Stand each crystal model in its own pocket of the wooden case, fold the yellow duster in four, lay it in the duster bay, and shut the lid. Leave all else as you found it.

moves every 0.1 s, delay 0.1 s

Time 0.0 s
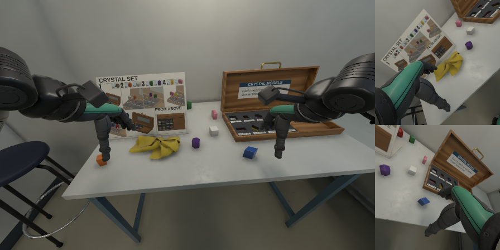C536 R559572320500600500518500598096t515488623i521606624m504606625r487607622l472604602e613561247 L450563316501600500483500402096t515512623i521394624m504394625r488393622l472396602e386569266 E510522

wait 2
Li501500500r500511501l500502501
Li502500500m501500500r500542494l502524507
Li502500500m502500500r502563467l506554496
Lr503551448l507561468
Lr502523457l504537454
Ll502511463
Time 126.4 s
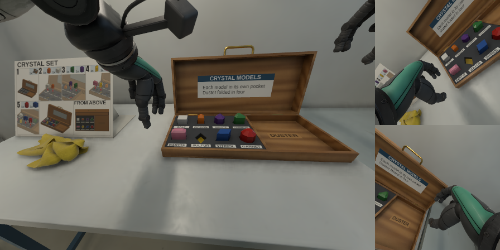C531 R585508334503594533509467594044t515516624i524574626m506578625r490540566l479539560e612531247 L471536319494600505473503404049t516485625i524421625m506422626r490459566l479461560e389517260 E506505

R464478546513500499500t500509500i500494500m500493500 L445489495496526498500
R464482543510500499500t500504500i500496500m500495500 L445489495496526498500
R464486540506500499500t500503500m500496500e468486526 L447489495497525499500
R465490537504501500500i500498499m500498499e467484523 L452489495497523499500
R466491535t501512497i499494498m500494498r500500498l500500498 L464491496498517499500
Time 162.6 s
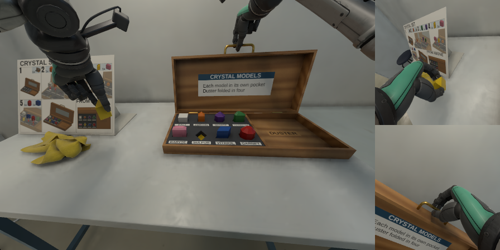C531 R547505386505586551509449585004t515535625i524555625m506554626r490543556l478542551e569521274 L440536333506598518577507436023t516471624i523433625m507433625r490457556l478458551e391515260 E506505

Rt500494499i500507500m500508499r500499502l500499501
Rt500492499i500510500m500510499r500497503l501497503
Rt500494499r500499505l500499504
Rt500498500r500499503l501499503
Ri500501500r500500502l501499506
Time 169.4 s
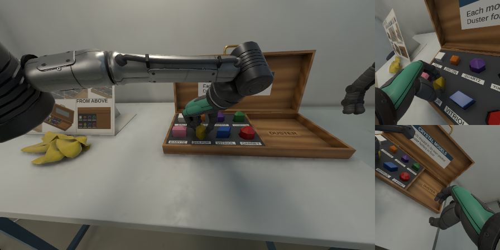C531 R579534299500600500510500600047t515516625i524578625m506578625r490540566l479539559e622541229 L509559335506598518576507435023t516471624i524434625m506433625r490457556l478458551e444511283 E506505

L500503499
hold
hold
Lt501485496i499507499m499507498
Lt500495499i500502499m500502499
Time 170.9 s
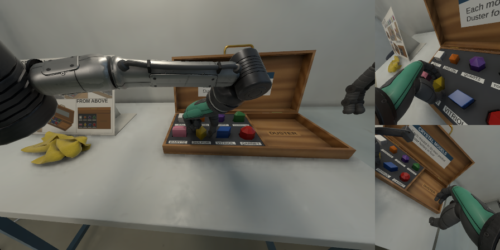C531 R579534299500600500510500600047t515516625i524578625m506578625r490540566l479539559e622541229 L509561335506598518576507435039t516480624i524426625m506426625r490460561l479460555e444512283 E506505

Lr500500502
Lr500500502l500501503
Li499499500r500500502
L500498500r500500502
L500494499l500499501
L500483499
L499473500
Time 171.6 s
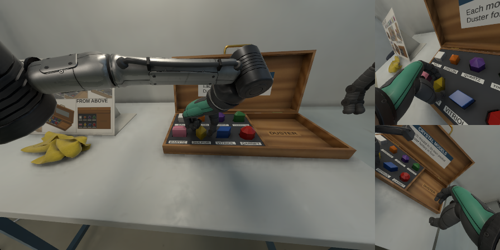C531 R579534299500600500510500600047t515516625i524578625m506578625r490540566l479539559e622541229 L509557335506598518576507435040t515481624i523426625m506426625r490460566l479461559e444510282 E506505

L499463500e501485492
L499459499500502500500e502481490
L497464499500507501500e495485492
L493474501499512502500
R497500502500499500500 L489486502499519502500
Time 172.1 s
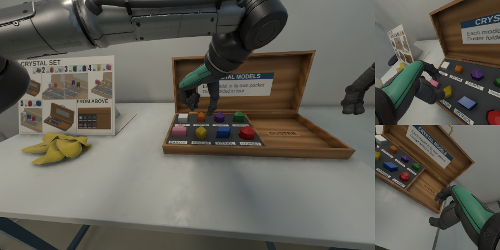C531 R579534299500600500510500600047t515516625i524578625m506578625r490540566l479539559e622541229 L508540335506598517571508430040t515481624i523426625m506426625r490460566l479461559e444504279 E506505

R493501505500498500500t500503500i500497500m500498500 L486495502499524502500
R482501514500495500500t500505499i500499500m500499500 L485499502500526502500
R471502524500492499500t500509499i500497500m500497500r500500499l500501499 L485500502500527503500e461506495
R459504534500488499500t500501500i499500500m501500500r500500501l500501500 L485500503499528503500e464507494
R451504540500486500500t500503500i500497500m500498500r500499500 L485500503498528503500e465511494
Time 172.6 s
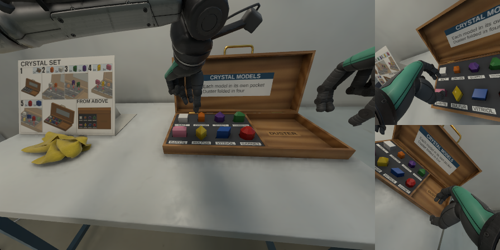C531 R567535309500600500497500600039t515522624i524576625m506576625r490540565l479539559e616542242 L500538336509599512526510404040t515481624i523426625m506426625r490460566l479461559e422506277 E506505

R447504543500485500500t500497500i500498500r500500501l500500501 L485500502499527502500e467513494
R447504543501485500500t500498500m500498500 L485500502499527502500e469514493
R451504540501486500500 L486499502499528503500
R457504535501488500500 L486500502499528503500
R470502525501491500500 L486500502499527503500
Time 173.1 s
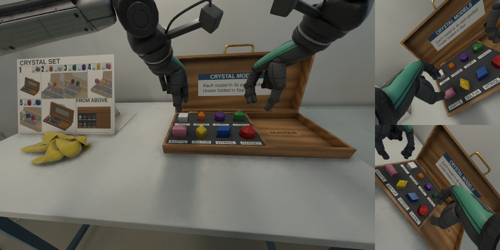C531 R541537331500600499471501596039t515520624i524574625m506574625r490540566l478539560e597540264 L492537337509599507474509404040t515481624i523426625m506426625r490460566l479461559e407513273 E506505

R483501514501495500500 L486500502499527503500
R493500506 L486499501499528503500
L486499501499528503500e491511498
L486500502499528502500e495509500
L486500502499528502500e498509502
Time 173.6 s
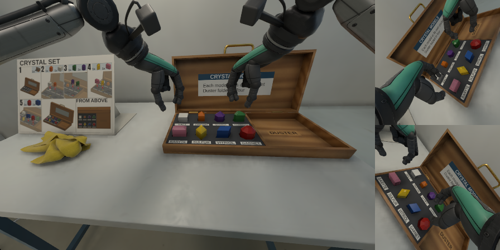C531 R536538336501600500467501594039t515520624i524574625m506574625r490540566l478539560e593540266 L484537338506600502430506429040t515481624i523426625m506426625r490460566l479461559e401520273 E506505

L486500502499528503500
L486499502500528503500
L487499501500527503500
L488499501499524503500
L491499501499519502500
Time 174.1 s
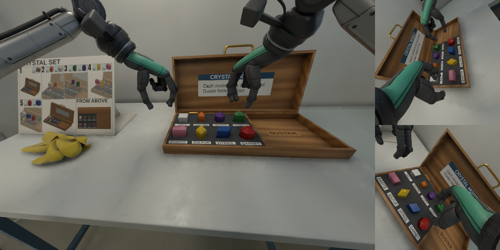C531 R536538336501600500467501594039t515520624i524574625m506574625r490540566l478539560e593540266 L476538339501600500404501471040t515481624i523425625m506426625r490460566l479461559e404524276 E506505

L494500501500512501500
L497500500500506501500
hold
hold
L500499500
B499504500
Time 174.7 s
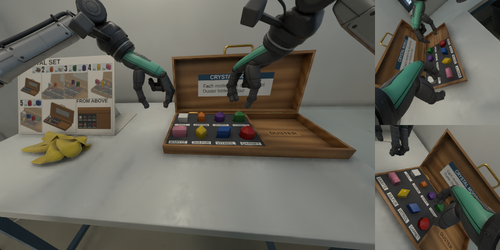C531 R536538336500600500467500594039t515520624i524574625m506574625r490540566l478539560e593540266 L474538340500600500401500483040t515481624i523425625m506426625r490460566l479461559e406525278 E506505

B498511500
B497520500
B496528500
B494535499
B493541499
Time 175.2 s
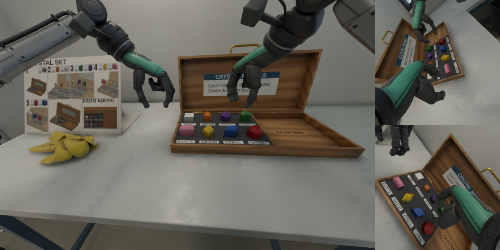C531 R536538336500600500467500594039t515520624i524574625m506574625r490540566l478539560e591540266 L474538340500600500402500483040t515481624i523425625m506426625r490460566l479461559e404524277 E506505

B492547499
B491552499
B490556499
B490560500
B490562500
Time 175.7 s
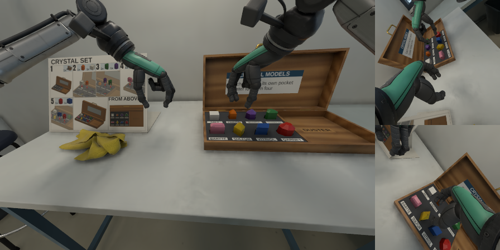C531 R536538336500600500467500594039t515520624i524574625m506574625r490540566l478539560e593540266 L474538340500600500402500483040t515481624i523425625m506426625r490460566l479461559e406524278 E506505

B490564499
B489564499
B489564499
B490562499
B490559499
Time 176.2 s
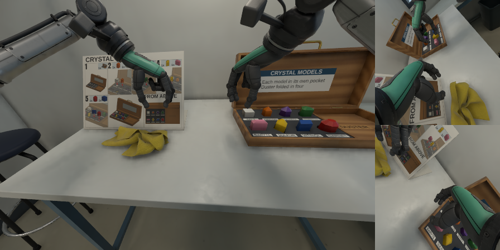C531 R536538336501600500467501594039t515520624i524574625m506574625r490540566l478539560e593540266 L474538340500600500402500483040t515481624i523425625m506426625r490460566l479461559e407525278 E506505

B491555499
B491551500
B492546500
B493540499
B495533499
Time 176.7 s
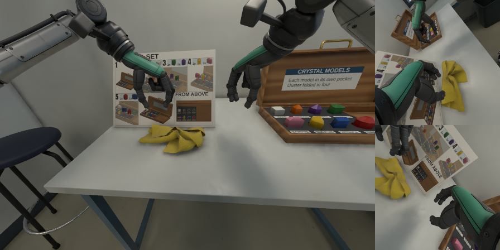C531 R536538336501600500467501594039t515520624i524574625m506574625r490540566l478539560e592540266 L475538340500600500402500483040t515481624i523425625m506426625r490460566l479461559e405525278 E506505

B496525500
B497518500
B498510500
hold
hold
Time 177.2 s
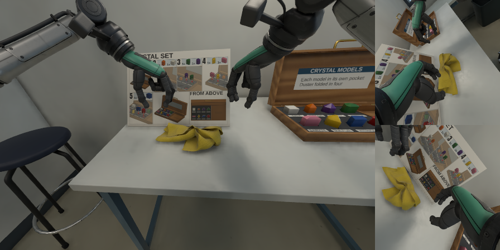C531 R536538336501600500467501594039t515520624i524574625m506574625r490540566l478539560e594540266 L475538340500600500402500483040t515481624i523425625m506426625r490460566l479461559e407525278 E506505

hold
hold
hold
hold
hold
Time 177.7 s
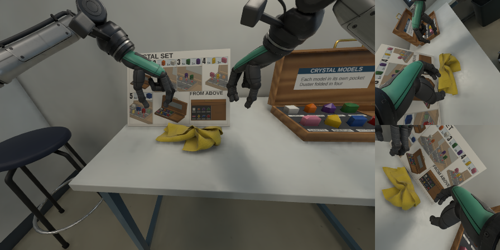C531 R536538336501600500467500594039t515520624i524574625m506574625r490540566l478539560e593540266 L474538340500600500402500483040t515481624i523425625m506426625r490460566l479461559e407524278 E506505

L505506501500502500500t500502500i500498500m500498500
L511513503500505500500
L519524506500508499500
L525532507500510499500
L525535507500509499500
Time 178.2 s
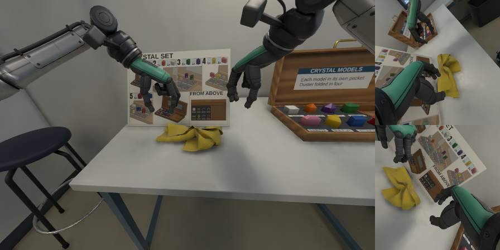C531 R536538336501600500467500594039t515520624i524574625m506574625r490540566l478539560e593540266 L481546342501600500400501491044t515482624i523424625m506424625r490460566l479461559e412529281 E506505

L522531506500507499500
L514522504500505500500e510506505
L508513502
hold
hold
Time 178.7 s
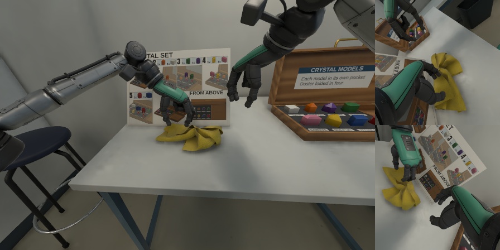C531 R536538335501600500467500594039t515520624i524574625m506574625r490540566l478539560e593540266 L489558344501600499400501501044t515482624i523424625m506424625r490460566l479461559e417532284 E506505

L499500499
hold
hold
L500502500
L499507500
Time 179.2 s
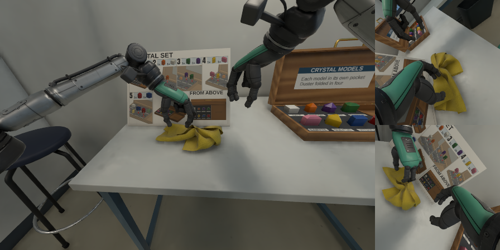C531 R536538335500600500467500594039t515520624i524574625m506574625r490540566l478539560e593540266 L489558344501600500400501501044t515482624i523424625m506424625r490460566l479461559e416532284 E506505

L498512499
L498514499501500499500
L498512500
L498509500
L499505499
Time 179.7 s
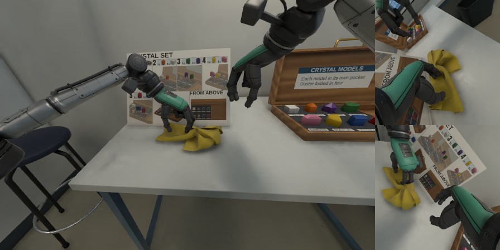C531 R536538335500600500467501594039t515520624i524574625m506574625r490540566l478539560e593540266 L488564344502600500400502501044t515482624i523424625m506424625r490460566l479461559e414536283 E506505

hold
hold
L500499500t500497500i500503500m500502500
Lt500496500i500502500m500501500
Lt501491499i500505499m500504499r500500498l500500498
Lt500499500i500501500m500500501r499500500l501500500
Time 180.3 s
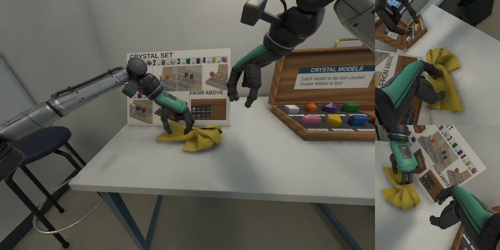C531 R536538335500600500467500594039t515520624i524574625m506574625r490540566l478539560e593540266 L488566344502600500400502501039t515479624i523426625m506425625r490460566l479461559e414536283 E506505

Lt500495500i500503500m500503500r500500499l500500499
Lt500501501i500501501m500501501r500500501l500500501
Lt500499500i500501500m500502500
Lt500492498i500505499m500505499r500500499l500500499
Lt500498500i500504500m500503500r500500501l500500501
Li500501500m500501500
Lt500496500i500502500m500502500r500499500l501500500
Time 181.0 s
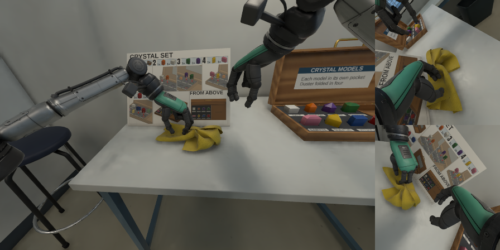C531 R536538335500600500467500594039t515520624i524574625m506574625r490540566l478539560e593540266 L488566344502600500400502501025t515471623i523432625m506431625r490460565l478461559e414536283 E506505

Lt500501500i500501500m500501500r500499500l501500500
Lt500495499i500504499m500504499r500500499l500500499
Lt500501500i500501500m500501500r500500501l500500501
hold
Lt500494499i500503500m500503500r500500499l500500499
Lt501486496i499507498m500506498r500500497l501500497
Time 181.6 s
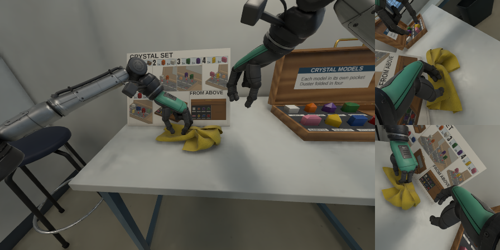C531 R536538335500600500467500594039t515520624i524574625m506574625r490540566l478539560e593540266 L488566344502600500400502501022t515471624i523434625m506433625r490459566l479461560e414536283 E506505

Lt500501501i500501501m500501501r500501500l501500500
Lt500503501i500499500m500500501r500500501l500500501
Lt500500501i500501500m500502500r499500500l500500499
Lt500503501i501500500m500501500r500500501l500500501
Lt500496499i500503500m500503499r500500499l501500500
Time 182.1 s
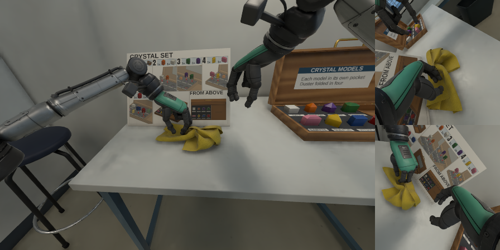C531 R536538335500600500467500594039t515520624i524574625m506574625r490540566l478539560e593540266 L488566344502600500400502501014t515466624i523438625m506438625r490460565l479461559e414536283 E506505

Lt499502501i501500501m500501501r500500501l500500501
Lt500497500m500501500
Lt501492498i500503499m500503499r500499498l500500498
Lt500498500i500505500m500504500r500500501l500500501
Lt500499501r500500501l500500501
Lt499501502i500503501m500503501
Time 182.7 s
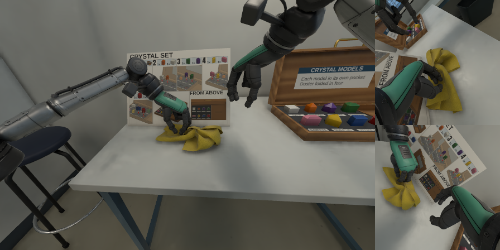C531 R536538335500600500467500594039t515520624i524574625m506574625r490540566l478539560e593540266 L488566344502600500400502501005t516462623i524442625m506441625r490460565l479461559e414536283 E506505

Lt500498501i500505500m500504500
Lt500496500i500506500m500505500
Lt500495500i500507500m500505500
Lt500494500i500506499m500505500
Lt500495500i499505498m500505500
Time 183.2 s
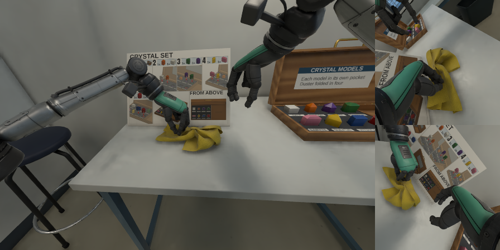C531 R536538335500600500467500594039t515520624i524574625m506574625r490540566l478539560e593540266 L488566344502600500400502501000t515459625i524450626m506448626r490460566l478461560e414536283 E506505

Lt500494500m500506500
Lt500493497i499504498m500503498
Lt502482494i498507497m499508496r500500497l501500498
Lt503475491i497509496m498511494l501500497
Lt503475491r500500497
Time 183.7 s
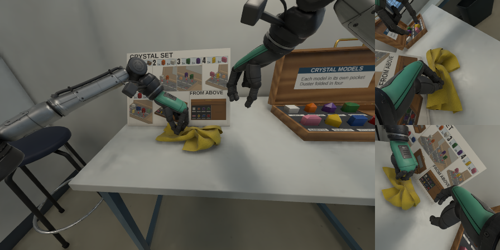C531 R536538335500600500467500594039t515520624i524574625m506574625r490540566l478539560e593540266 L488566344502600500400502501000t514458625i524454624m507451626r490460565l479461559e414536283 E506505

Lr500500497l501500497
Lr500500497
Lr500500497l500500498
Lr500500497l500500498
Ll500500498
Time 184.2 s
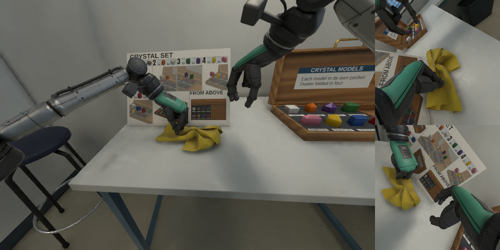C531 R536538335500600500467501594039t515520624i524574625m506574625r490540566l478539560e593540266 L488566344502600500400502501000t513455625i524454624m503454625r490460559l479461554e414536283 E506505

Lr500499497l500499498
Ll500499498
hold
Lr499499499l500499499
Ll500499499
Lr500499499l500499499
Lr500498499
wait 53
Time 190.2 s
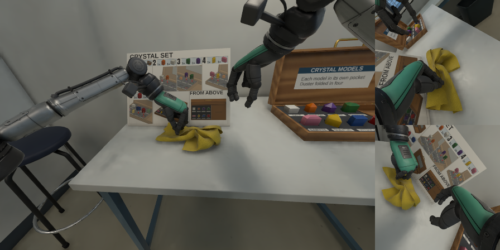C531 R536538335500600500467500594039t515520624i524574625m506574625r490540566l478539560e593540266 L488566344502600500400502501000t514454625i524453624m503454625r490457556l478458551e414536283 E506505

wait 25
Lt503482493i497507497m502506496
Lt502497498i501494502m503495499r500501502l501501503
Lt501518501i501481502m503479501r500502506
Lt501525500i500474501m501475501r500502509l501502507
Lt500522500m501478501l500501504
Lt500516499i499486499m501487500r500501505
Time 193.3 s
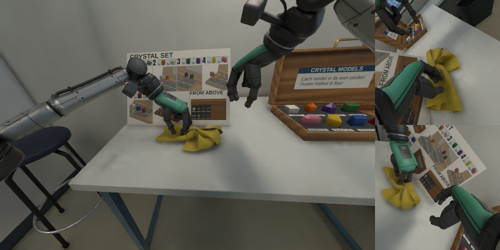C531 R536538335500600500467500594039t515520624i524574625m506574625r490540566l478539560e593540266 L488566344502600500400502501030t515475625i525430626m505430625r490459564l479461557e414536283 E506505

Lr500500502l500500502
Lr500500501
hold
Ll500500501
L500499500
L500498500
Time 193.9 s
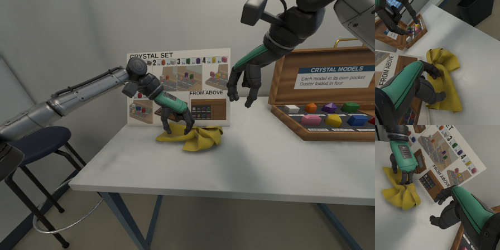C531 R536538335500600500467500594039t515520624i524574625m506574625r490540566l478539560e593540266 L488565344502600500400502501044t515483624i524424626m506424625r490460566l478461559e414536283 E506505

L500497499
L500497499
L500497500
hold
L500498500
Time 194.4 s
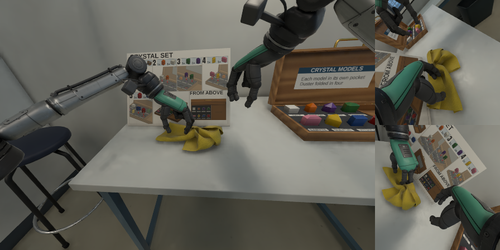C531 R536538335500600500467500594039t515520624i524574625m506574625r490540566l478539560e593540266 L488564344502600500400502501044t515483624i524424626m506424625r490460566l478461559e414536283 E506505

L500497499
hold
hold
L500499500
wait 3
L500504501500500501500
